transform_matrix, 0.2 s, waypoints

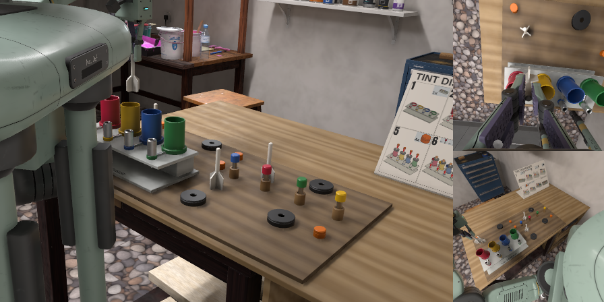R 700 -48 265, 1 0 -100, -48 -88 0, 9. Base. Camera -534 -393 498, 93 6 -36, 9 -99 6
matrix: 0.876 -0.481 0.008 0.700 -0.481 -0.877 -0.004 -0.048 0.010 0.000 -1.000 0.265; gripper: 0.009
base: 0.000 0.000 0.000

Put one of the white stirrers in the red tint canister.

matrix: 0.884 -0.467 -0.002 0.682 -0.467 -0.884 -0.002 -0.011 -0.001 0.003 -1.000 0.262; gripper: 0.005
